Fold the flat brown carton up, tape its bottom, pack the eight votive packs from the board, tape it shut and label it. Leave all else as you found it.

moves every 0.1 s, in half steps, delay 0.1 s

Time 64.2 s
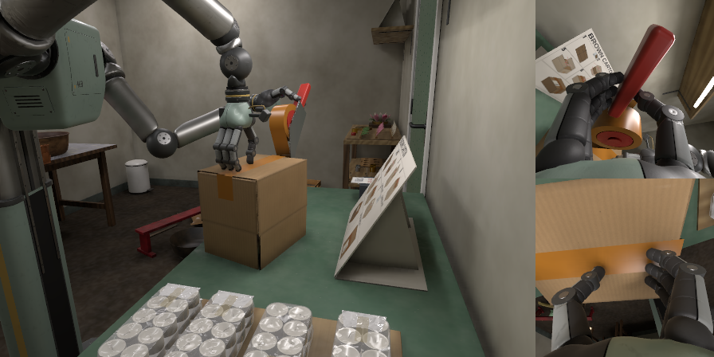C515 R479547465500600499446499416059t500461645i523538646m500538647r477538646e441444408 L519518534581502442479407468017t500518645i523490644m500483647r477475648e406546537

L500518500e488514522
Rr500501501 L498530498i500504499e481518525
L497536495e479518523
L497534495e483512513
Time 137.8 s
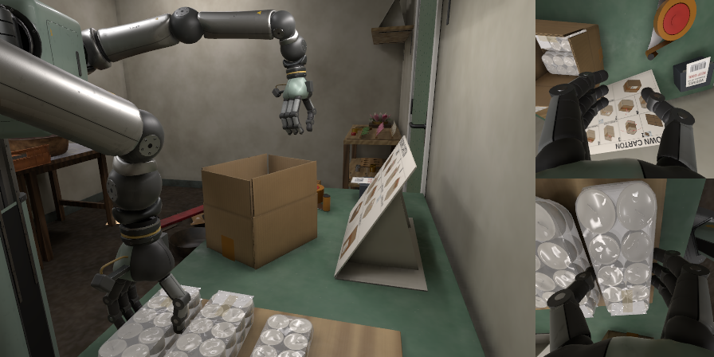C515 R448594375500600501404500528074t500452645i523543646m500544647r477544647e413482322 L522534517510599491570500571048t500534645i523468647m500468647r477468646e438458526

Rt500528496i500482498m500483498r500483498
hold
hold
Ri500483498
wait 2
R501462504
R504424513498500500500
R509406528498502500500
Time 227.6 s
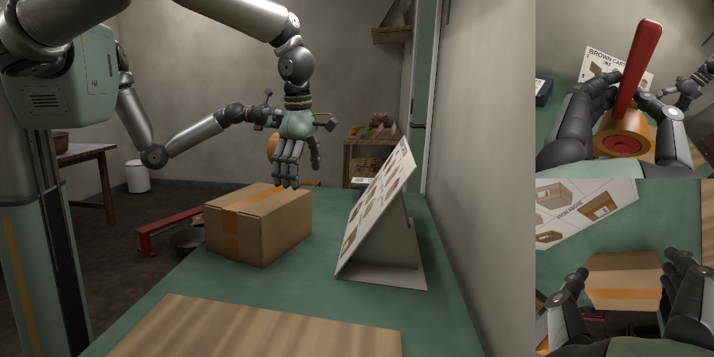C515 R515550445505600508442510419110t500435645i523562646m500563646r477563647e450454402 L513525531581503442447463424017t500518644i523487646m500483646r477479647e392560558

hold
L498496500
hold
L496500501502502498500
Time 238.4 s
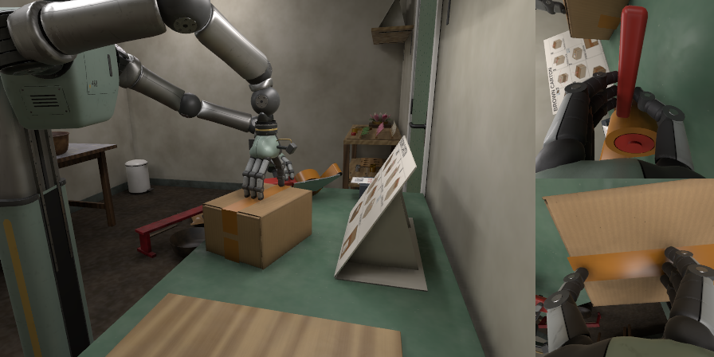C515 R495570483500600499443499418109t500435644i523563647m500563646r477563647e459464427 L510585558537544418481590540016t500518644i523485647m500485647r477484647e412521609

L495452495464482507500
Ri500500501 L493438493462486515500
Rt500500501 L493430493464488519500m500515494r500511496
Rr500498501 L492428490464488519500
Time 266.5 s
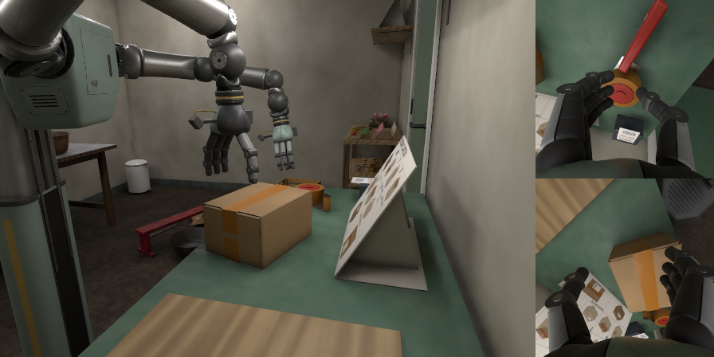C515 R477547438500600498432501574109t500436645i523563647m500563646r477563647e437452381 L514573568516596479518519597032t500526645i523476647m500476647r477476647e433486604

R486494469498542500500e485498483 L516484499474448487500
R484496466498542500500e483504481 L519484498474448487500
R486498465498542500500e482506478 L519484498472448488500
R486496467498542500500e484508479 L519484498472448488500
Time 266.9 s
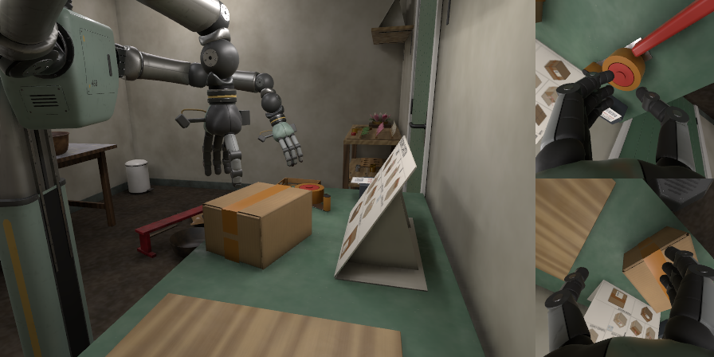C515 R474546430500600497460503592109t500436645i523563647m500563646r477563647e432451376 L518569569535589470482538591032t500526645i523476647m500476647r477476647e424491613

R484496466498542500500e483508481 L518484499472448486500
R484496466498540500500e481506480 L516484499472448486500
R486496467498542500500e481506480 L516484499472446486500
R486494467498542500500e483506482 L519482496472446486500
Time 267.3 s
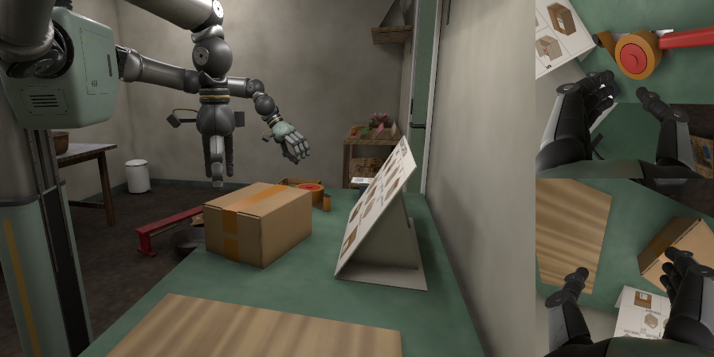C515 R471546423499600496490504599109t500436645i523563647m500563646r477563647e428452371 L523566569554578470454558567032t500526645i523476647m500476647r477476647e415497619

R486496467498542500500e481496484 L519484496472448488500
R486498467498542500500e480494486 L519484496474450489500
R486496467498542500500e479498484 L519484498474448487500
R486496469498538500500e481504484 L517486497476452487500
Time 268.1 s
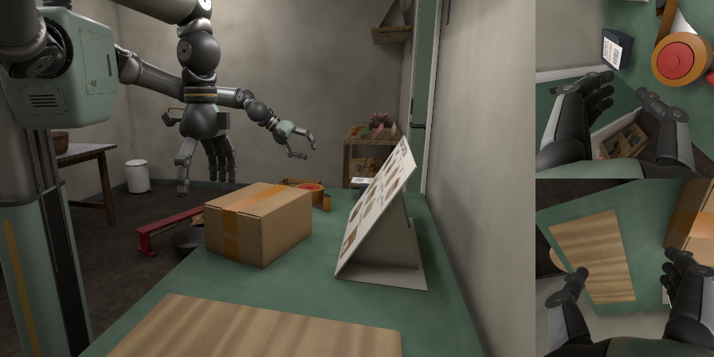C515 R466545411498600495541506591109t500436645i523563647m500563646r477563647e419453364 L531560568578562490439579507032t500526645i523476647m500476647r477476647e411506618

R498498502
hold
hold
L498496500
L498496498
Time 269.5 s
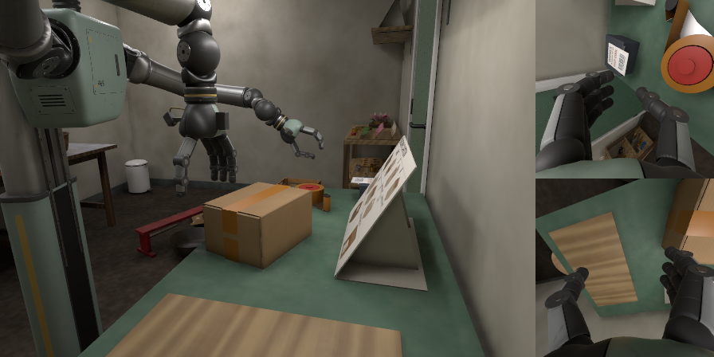C515 R466545414497600496546505589109t500436645i523563647m500563646r477563647e417453371 L541560566577562486439579512032t500526645i523476647m500476647r477476647e425506625

B527544463
B521536469
B515525478
B507511489
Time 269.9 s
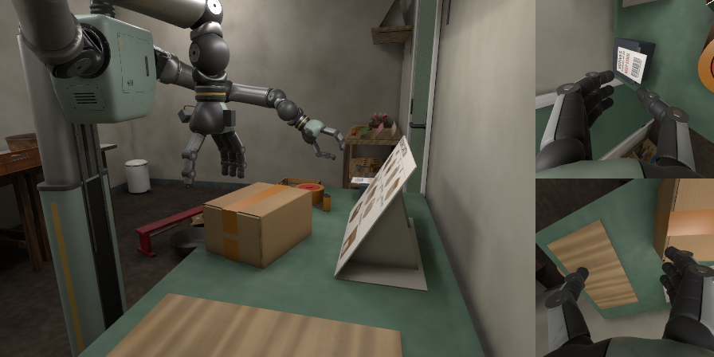C515 R469545423496600495555506583109t500436645i523563647m500563646r477563647e413453384 L559561566575562477441579518032t500526645i523476647m500476647r477476647e449506636

hold
hold
hold
hold
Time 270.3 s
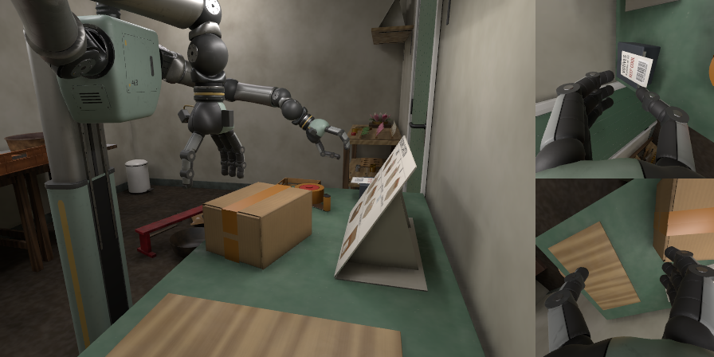C515 R468545423497600496557505582109t500436645i523563647m500563646r477563647e412453385 L561560564575562475441579519032t500526645i523476647m500476647r477476647e453506637

hold
hold
hold
hold
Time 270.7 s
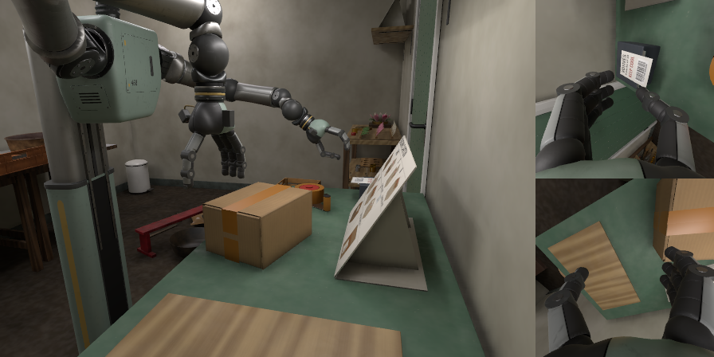C515 R468545423496600496557506582109t500436645i523563647m500563646r477563647e413453386 L562560565575562476441579519032t500526645i523476647m500476647r477476647e453506637

hold
L512544500
L527590499
L527602497
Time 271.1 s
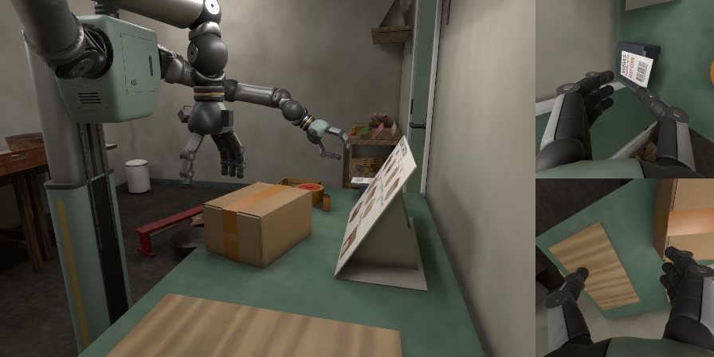C515 R468545423497600496557505582109t500436645i523563647m500563646r477563647e413453386 L562563565575562476441579519032t500526645i523476647m500476647r477476647e454508635

L521586498500500498500
L517560495e515524464
L520540494
L526520493
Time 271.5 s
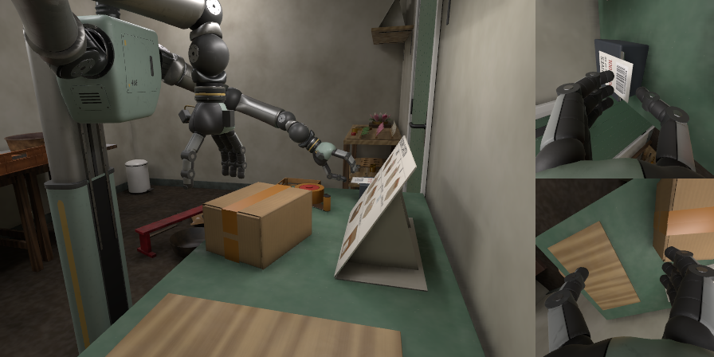C515 R468545423497600496557506582109t500436645i523563647m500563646r477563647e413453386 L568583564575562476441579519032t500526645i523476647m500476647r477476647e456516627

L528510491
L518500493
hold
hold
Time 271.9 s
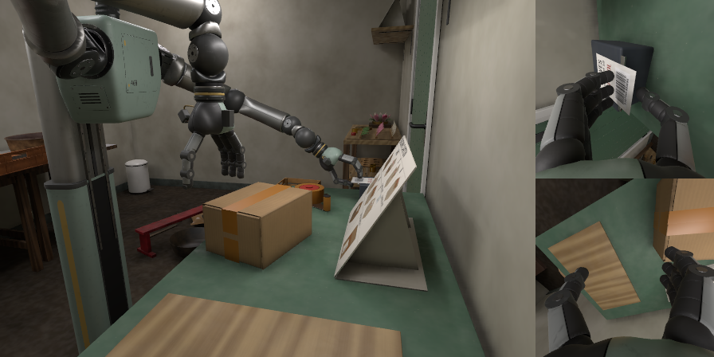C515 R468545423497600496557506582109t500436645i523563647m500563646r477563647e413453386 L574586562575562476441579519032t500526645i523476647m500476647r477476647e459517621

hold
L500498502
hold
Lt500496500i500504500m500504500r500503500
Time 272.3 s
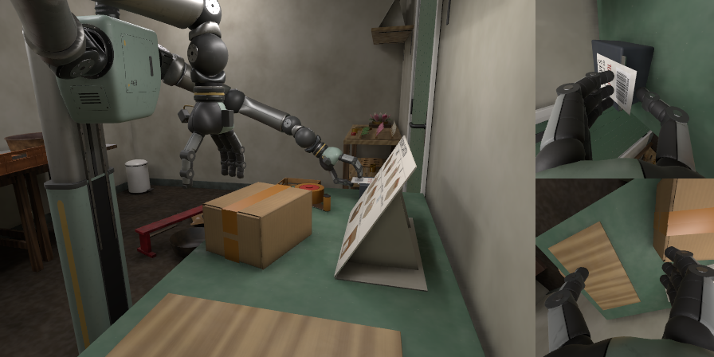C515 R468545423497600496557506582109t500436645i523563647m500563646r477563647e413453386 L574586562575562476441579519032t500526645i523476647m500476647r477476647e459517621

Lt500494500i500505500m500506500r500505500
Li500505500
Lt500494500i500505500m500506500r500505500
Lt500494500i500505500m500506500r500505500
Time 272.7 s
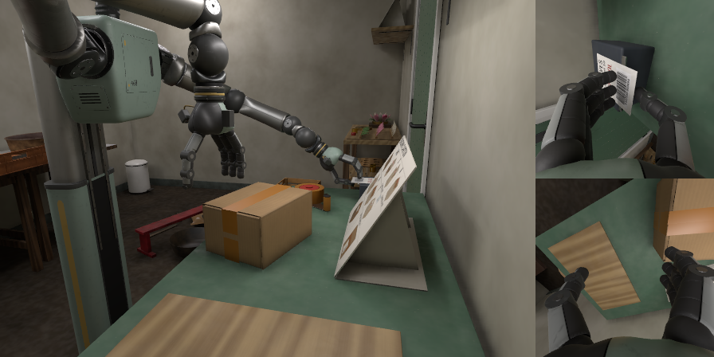C515 R468545423497600496557506582109t500436645i523563647m500563646r477563647e413453386 L574586562575562476441579519023t500522645i523480647m500481647r477479647e459517621

Lt500494500i500505500m500506500r500505500
Lt500494500i500505500m500506500r500505500
Lt500494500i500505500m500506500r500505500
Lt500494500i500505500m500506500r500505500
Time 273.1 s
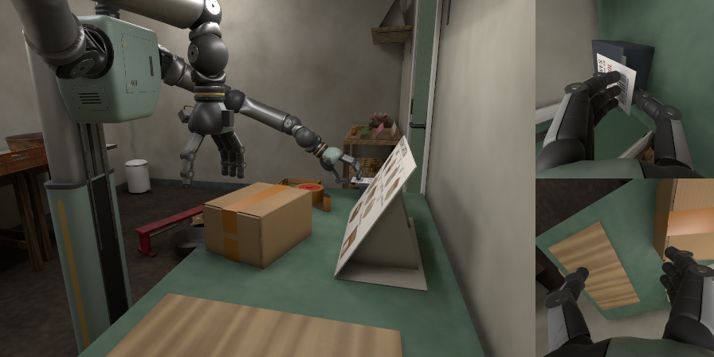C515 R468545423497600496557506582109t500436645i523563647m500563646r477563647e413453386 L574586562575562476441579519010t500515645i523486647m500487647r477485647e459517621

Lt500494500i500505500m500506500r500505500
Lt500494500i500505500m500503499r500505500
Lt500500499i500505500m500502499r500505500
Li500501500r500505500
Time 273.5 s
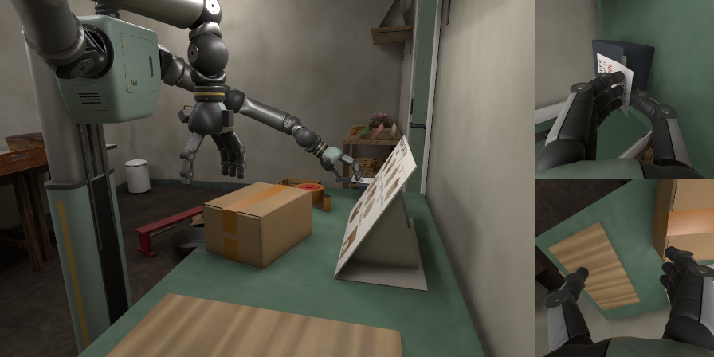C515 R468545423497600496557506582109t500436645i523563647m500563646r477563647e413453386 L574586562575562476441579519001t500510646i523491647m500491648r477490647e459517621

Lt500495498i500502499m500505498r500501499
Lt500491497i500502499r500501499
Lt500487495i500504498m500506498r500502498
Lt500489496r500504498
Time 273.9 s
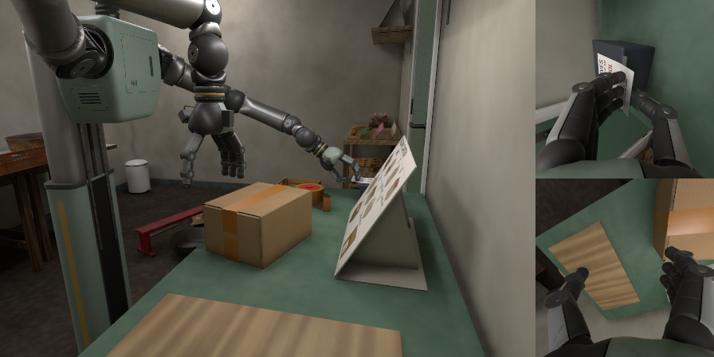C515 R468545423497600496557506582109t500436645i523563647m500563646r477563647e413453386 L574586562575562476441579519001t500510645i523492647m500492647r477492647e459517621

Lt500491496i500505498m500507498
Lr500505498
hold
Lm500507497
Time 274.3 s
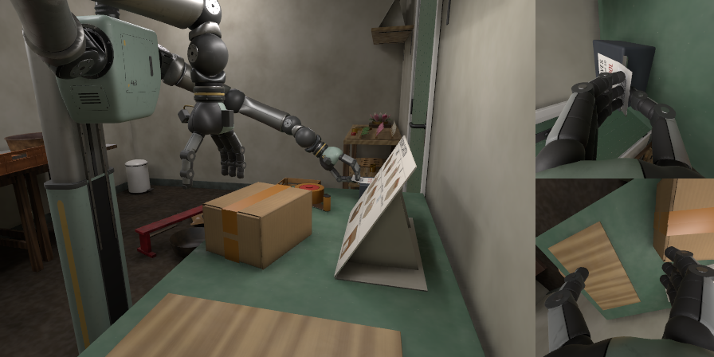C515 R468545423497600496557506582109t500436645i523563647m500563646r477563647e413453386 L574585562575561476442579519000t500508645i523492647m500492647r477491646e459517621

L500486500
L504462499
L504438499
L502424498
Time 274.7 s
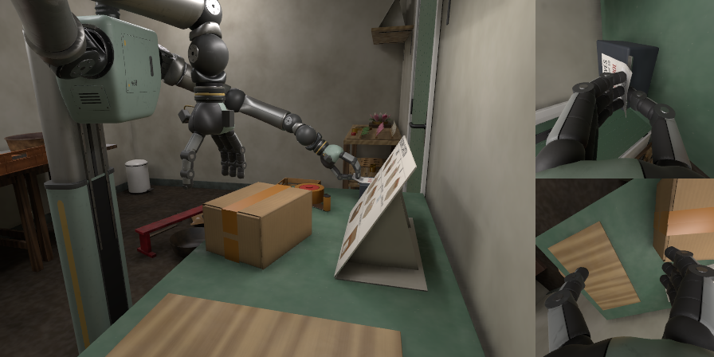C515 R468545423496600496557506582109t500436645i523563647m500563646r477563647e413453386 L574582562575562476441579519000t500506644i523495646m500493647r477494645e460516622

L496416501t500495498m500507497e507464518
L485408505e501458527
L473400503500502500500e496458532
L462402497500506500500
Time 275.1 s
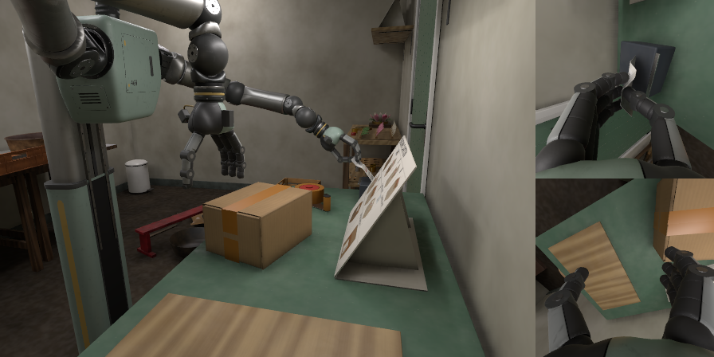C515 R468545423497600496557506582109t500436645i523563647m500563646r477563647e413453386 L574564562575561476442579519000t500506644i523496645m500492647r477496645e460508627

L452416483500514500500
L446440461500526502500
L440464440500536502500
L436482422500544500500
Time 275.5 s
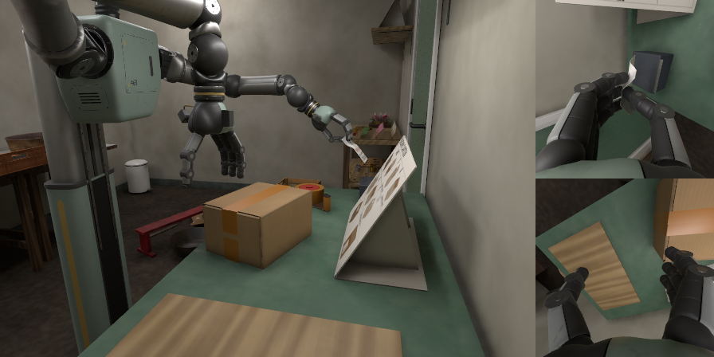C515 R468545423497600496557506582109t500436645i523563647m500563646r477563647e413453386 L564547558572561468444579525000t500506644i523496645m500492647r477496645e457502634

L437494417500546500500
L435496412500548502500e512494488
L433496412498550502500
L433498412498550500500
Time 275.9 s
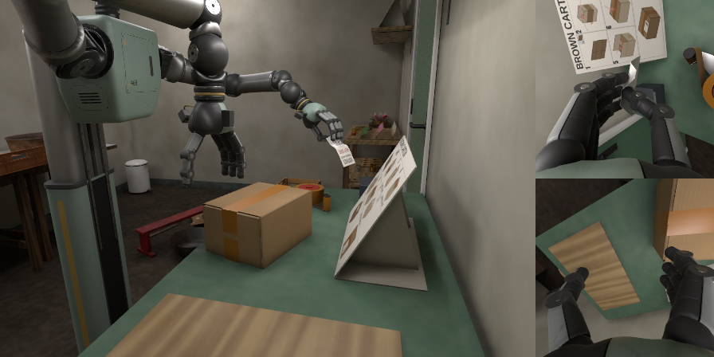C515 R468545423497600496557506582109t500436645i523563647m500563646r477563647e413453386 L550544539557562446456579543000t500506644i523496645m500492647r477496645e458501634

L434498410500550500500
L436496410500550500500
L436498408500552500500
L434500410500550500500e540490442
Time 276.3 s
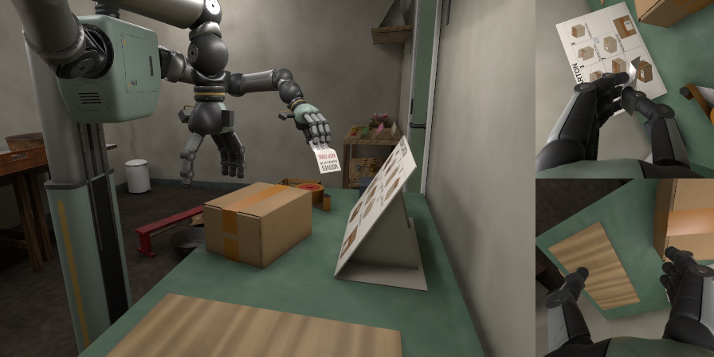C515 R468545423497600496557506582109t500436645i523563647m500563646r477563647e413453386 L535544519533561428475579556000t500506644i523496645m500492647r477496645e462501628

L434496410500550502500t500496499m500509497
L436496410500550502500
L436498408500550500500
L436498408500548500500
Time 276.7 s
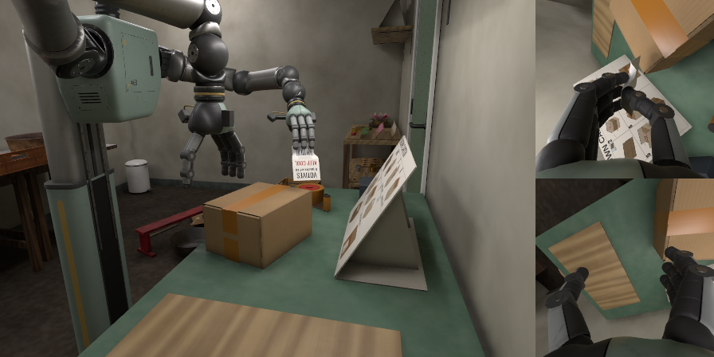C515 R468545423497600496557506582109t500436645i523563647m500563646r477563647e413453386 L520544498503562421497579562000t500506644i523496645m500492647r477496645e471499614

L434498408500550500500
L436496408500550500500
L436496408500550500500
L436498410500548500500
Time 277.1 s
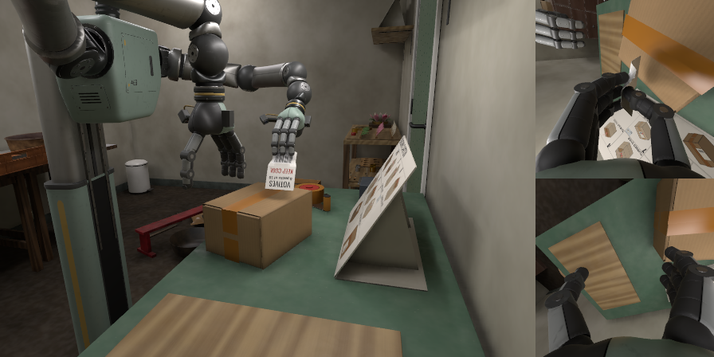C515 R468545423497600496557506582109t500436645i523563647m500563646r477563647e413453386 L506544477473561426520579558000t500506644i523496645m500492648r477496645e478494591

L450496429500536498500
L477496469500516498500
hold
hold
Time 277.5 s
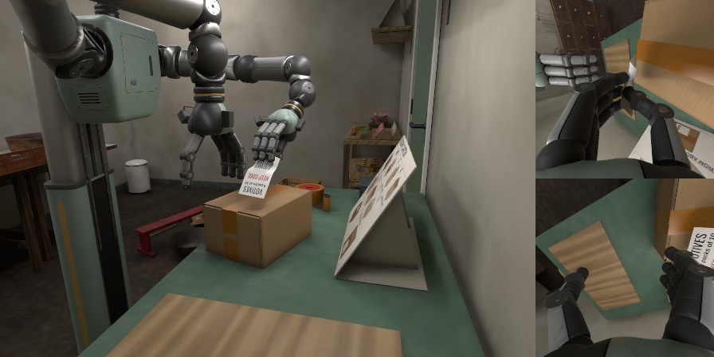C515 R468545422497600496557505582109t500436645i523563647m500563646r477563647e413453386 L495544462455562435535579551000t500506644i523496645m500492648r477496645e479488569

hold
hold
hold
L494500501
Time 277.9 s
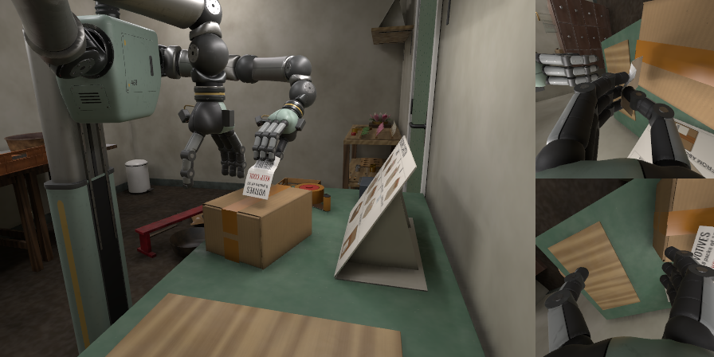C515 R468545423497600496557506582109t500436645i523563647m500563646r477563647e413453386 L496544463455562435535579551000t500506644i523496645m500492648r477496645e479488569

Lt500495498i500501500m500510496
hold
hold
hold
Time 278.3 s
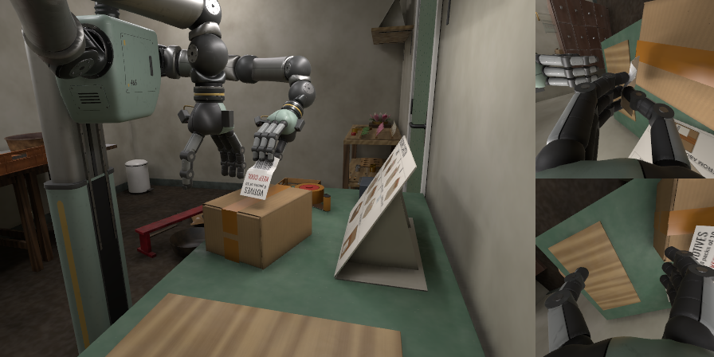C515 R468545423497600496557505582109t500436645i523563647m500563646r477563647e413453386 L495544463455562435535579551000t500506644i523497645m500493648r477496645e479488570

L506522513
L512544525500502500500
R501502506 L516548534
R504506511 L518540532
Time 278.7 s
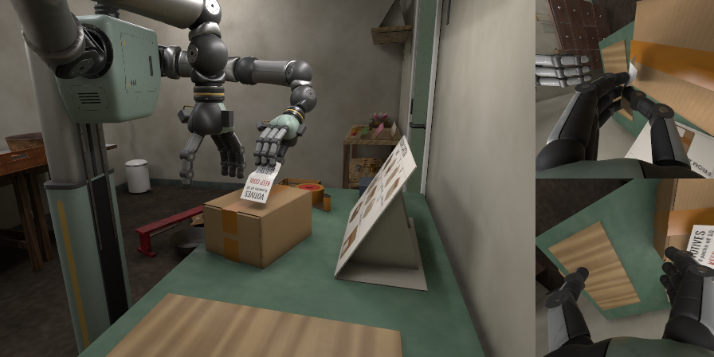C515 R468545423497600496557505582109t500436645i523563647m500563646r477563647e413453386 L497549465455562435535579551000t500506644i523497645m500493648r477496645e479490570

R510512520 L515532529
R515518529 L512526523
R519526536 L507518518
R524532543 L506512513
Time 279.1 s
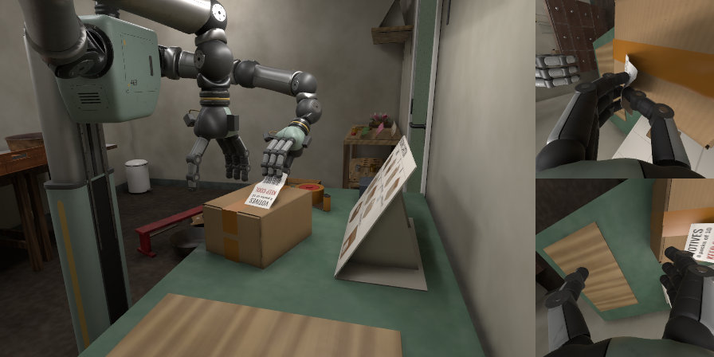C515 R470548427496600496557506582109t500436645i523563647m500563646r477563647e417453388 L501557471455561435535579551000t500506644i523497645m500493648r477496645e479492570

R526534546 L504510513
R528534546 L502510511
R528534546 L502510511
R524534543e550512536 L502508511
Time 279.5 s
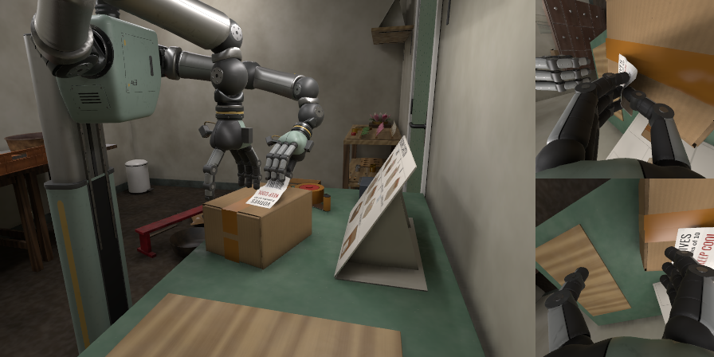C515 R477556436496600496557506582109t500436645i523563647m500563646r477563647e429455394 L502560473455562435535579551000t500506644i523497645m500493648r477496645e479493570

R521536539e543510533 L500506510
R516538532 L500504508
R514540525500498498500 L499502506
R511538518 L498500502
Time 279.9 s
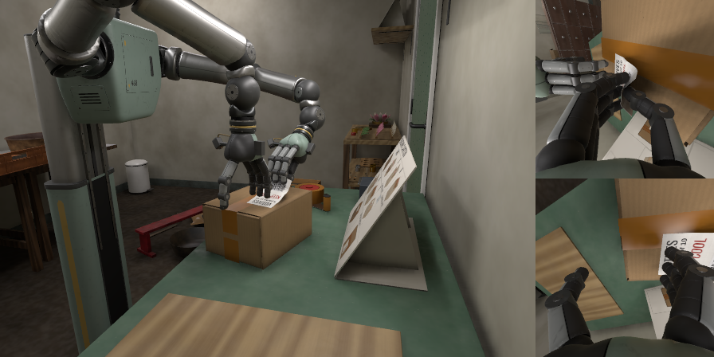C515 R482564444496600496557506582109t500436645i523563647m500563646r477563647e438457401 L503562475455561435535579551000t500506644i523497645m500493648r477496645e479494570

R502522511 L496500501
R499506504
Lm500511495r500501500
hold
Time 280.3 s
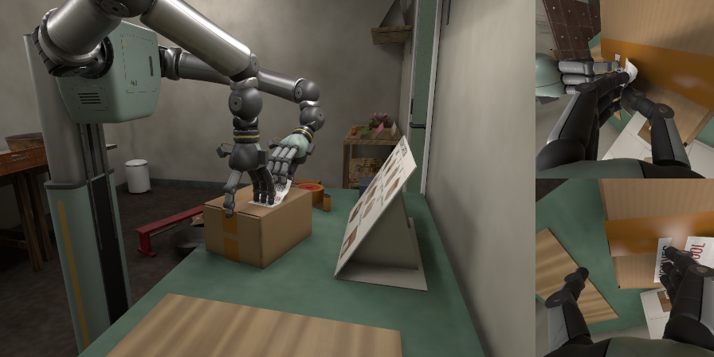C515 R484569446498600497556504582109t500436645i523563647m500563646r477563646e441460402 L503562475455562435535579551000t500506645i523497645m500493648r477496645e479494570

hold
hold
L497498504
L499498506
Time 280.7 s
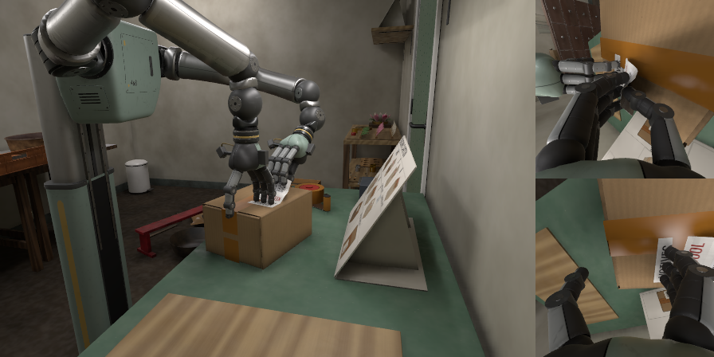C515 R484569446498600497556503583109t500436645i523563647m500563646r477563646e440460402 L503562475455562435535579551000t500506645i523497645m500493648r477496645e478494570

hold
hold
hold
L497496504t500497499m500506498
